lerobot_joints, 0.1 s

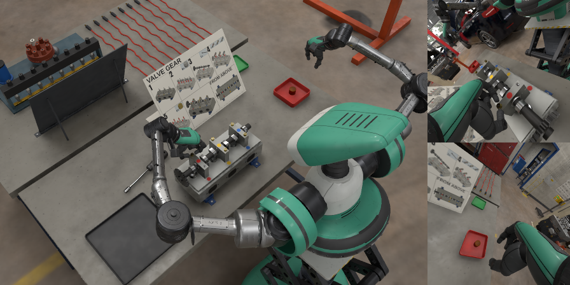R joints 114 87 -80 114 -103 86 -140, 472 -399 250, 0 0 -100, 97 -25 0, 23, tips 15 21 125, 15 73 125, 6 44 74, -10 40 66, -21 39 59. L joints 111 56 -98 89 132 -81 -73, 487 195 153, 0 0 -100, 25 97 0, 9, tips 18 -30 107, 18 -62 108, 6 -45 64, -10 -42 57, -22 -41 52. Torso joints 226. Base. Camera -263 698 1404, 47 -38 -80, -65 -76 -2
{"right_j1.pos": 114.4, "right_j2.pos": 86.8, "right_j3.pos": -80.1, "right_j4.pos": 114.1, "right_j5.pos": -102.8, "right_j6.pos": 85.5, "right_j7.pos": -139.8, "right_grip.pos": 24, "right_thumb_x.pos": 14.9, "right_thumb_y.pos": 20.6, "right_thumb_z.pos": 124.7, "right_index_x.pos": 15.0, "right_index_y.pos": 73.2, "right_index_z.pos": 125.1, "right_middle_x.pos": 5.8, "right_middle_y.pos": 43.5, "right_middle_z.pos": 74.3, "right_ring_x.pos": -9.6, "right_ring_y.pos": 40.2, "right_ring_z.pos": 65.6, "right_little_x.pos": -21.3, "right_little_y.pos": 38.9, "right_little_z.pos": 59.4, "left_j1.pos": 111.2, "left_j2.pos": 55.5, "left_j3.pos": -98.3, "left_j4.pos": 89.1, "left_j5.pos": 132.3, "left_j6.pos": -81.1, "left_j7.pos": -73.2, "left_grip.pos": 9, "left_thumb_x.pos": 17.6, "left_thumb_y.pos": -29.8, "left_thumb_z.pos": 106.8, "left_index_x.pos": 18.3, "left_index_y.pos": -62.4, "left_index_z.pos": 107.8, "left_middle_x.pos": 6.4, "left_middle_y.pos": -44.7, "left_middle_z.pos": 64.1, "left_ring_x.pos": -10.4, "left_ring_y.pos": -42.0, "left_ring_z.pos": 57.3, "left_little_x.pos": -22.1, "left_little_y.pos": -41.3, "left_little_z.pos": 52.1, "t1.pos": 226.3, "forward.pos": 0.0, "left.pos": 0.0, "turn_left.pos": 0.0}

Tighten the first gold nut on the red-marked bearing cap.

{"right_j1.pos": 114.8, "right_j2.pos": 86.7, "right_j3.pos": -79.7, "right_j4.pos": 114.0, "right_j5.pos": -102.7, "right_j6.pos": 86.0, "right_j7.pos": -140.0, "right_grip.pos": 24, "right_thumb_x.pos": 15.0, "right_thumb_y.pos": 20.6, "right_thumb_z.pos": 124.7, "right_index_x.pos": 15.0, "right_index_y.pos": 73.4, "right_index_z.pos": 125.2, "right_middle_x.pos": 5.7, "right_middle_y.pos": 43.6, "right_middle_z.pos": 74.5, "right_ring_x.pos": -9.7, "right_ring_y.pos": 40.2, "right_ring_z.pos": 65.1, "right_little_x.pos": -20.7, "right_little_y.pos": 39.2, "right_little_z.pos": 59.6, "left_j1.pos": 117.2, "left_j2.pos": 64.8, "left_j3.pos": -103.0, "left_j4.pos": 102.3, "left_j5.pos": 123.7, "left_j6.pos": -64.7, "left_j7.pos": -44.8, "left_grip.pos": 8, "left_thumb_x.pos": 17.3, "left_thumb_y.pos": -31.0, "left_thumb_z.pos": 106.7, "left_index_x.pos": 18.1, "left_index_y.pos": -63.6, "left_index_z.pos": 108.0, "left_middle_x.pos": 6.3, "left_middle_y.pos": -42.7, "left_middle_z.pos": 72.0, "left_ring_x.pos": -10.4, "left_ring_y.pos": -41.0, "left_ring_z.pos": 63.3, "left_little_x.pos": -21.1, "left_little_y.pos": -39.3, "left_little_z.pos": 57.1, "t1.pos": 223.8, "forward.pos": 0.0, "left.pos": 0.1, "turn_left.pos": 0.0}
